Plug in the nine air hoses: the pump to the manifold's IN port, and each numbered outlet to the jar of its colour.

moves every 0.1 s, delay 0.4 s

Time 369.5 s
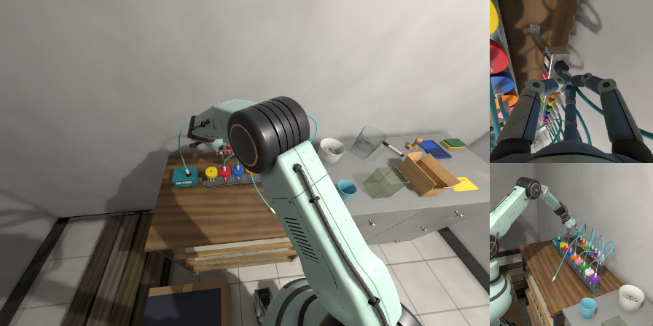C550 R467641401509578561513438577005t500489647i508504643m490504644e508547304 E494550

R500511501
R500513500
R500515499t500495500
R500516499t500491500
R500516500t500490501
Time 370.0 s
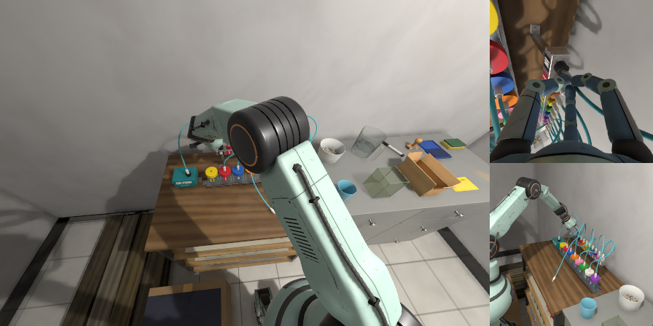C550 R467641401509578562513438577005t500489647i508504643m490504644e508547304 E494550

R500514499t500498500
R500514499t500503500
R500514499t500505500
R500513499
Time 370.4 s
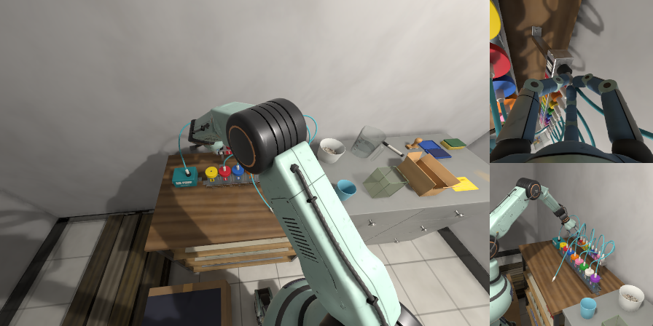C550 R467643400509578562513437577010t500484646i508507643m490507644e507548305 E494550

R500513499
R500513499
R500512499
R500511499
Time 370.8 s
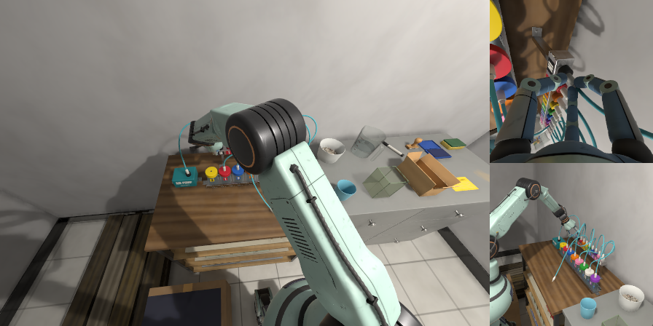C550 R467644400509578562513437577012t500485647i508509643m490509644e507548304 E494550

R500506501
R501501503
R501498503
R501497502i484492489m515495492
R500498501m515497493
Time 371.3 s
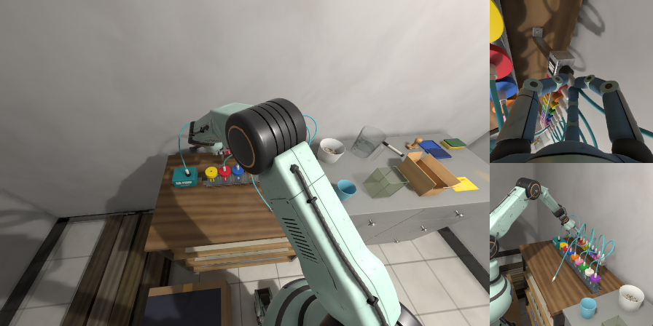C550 R467644400509578562513437577011t500486647i508509644m490509644e507548304 E494550

Ri483496490m514499493
R500499499m514500494
hold
Rt500493500i504505502m493507503
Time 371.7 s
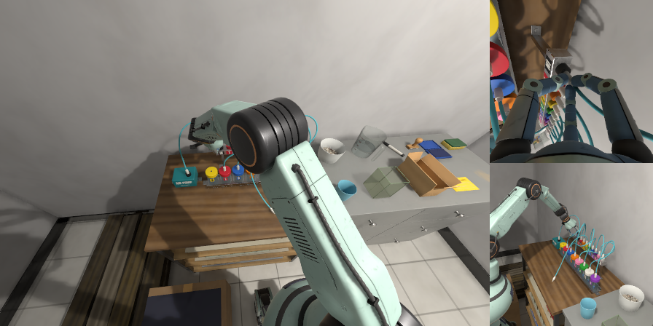C550 R467642401510579561513438578007t500486647i508503643m490503643e508547304 E494550

Ri513509504m489509504
Rt500494500i515510504m488510504
Ri509506503m494505502
Ri502501501m499500500
Ri498499499m502499499
